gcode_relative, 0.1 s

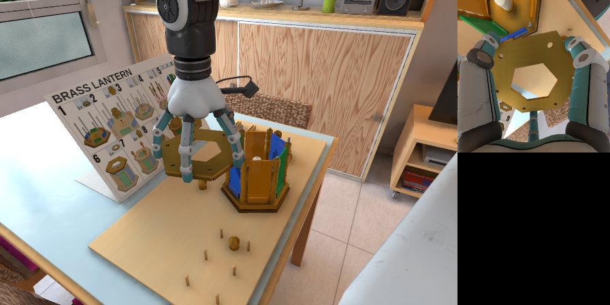R 510 102 197, 0 0 -100, -5 100 0, 153, tips 0 -90 146, 79 -26 147, 48 65 148, -49 66 147, -84 -26 146. Camera 146 329 488, 63 -52 -58, -64 -77 -1

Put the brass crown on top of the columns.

G91 G1 X-3.3 Y-22.3 Z3.6 A-0.1 B0.0 C1.9 S137.7
M100 (little) 1.0 -1.2 0.0
